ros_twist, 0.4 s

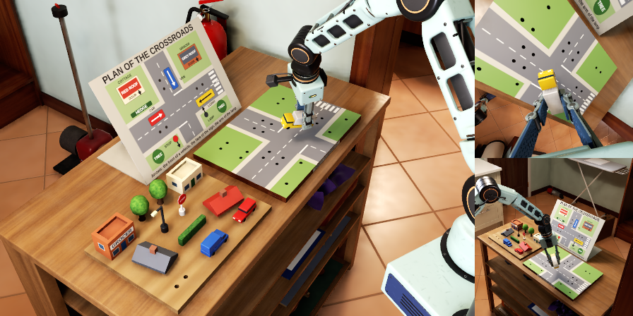R 631 -27 110, 24 -21 -95, 94 -18 28, 29. Camera -303 675 985, 66 -35 -66, -48 -88 -2

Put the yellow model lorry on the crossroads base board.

twist: {linear: {x: 0.068, y: -0.132, z: -0.007}, angular: {x: -0.33, y: 0.24, z: 0.59}}
gripper: {position: 0.000}
